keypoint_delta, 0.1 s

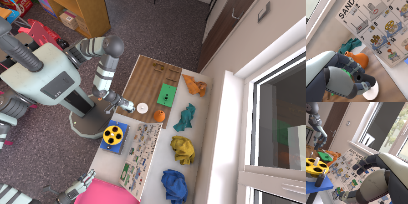R -256 823 -99, 27 75 60, 81 -51 27, 50, tips 13 8 105, 20 71 105, 5 71 105, -8 34 55. L -75 880 265, 1 100 0, -98 1 18, 16, tips 13 -24 104, 20 -52 105, 5 -52 105, -8 -36 46. Base. Camera 1829, 9 93 35, 100 -10 0

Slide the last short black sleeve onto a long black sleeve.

R500500500497502499504498502t500500500i500500500m500500500r500500500 L471474467512500498482501504t501490497i499505498m500505498r500500500 B500500500
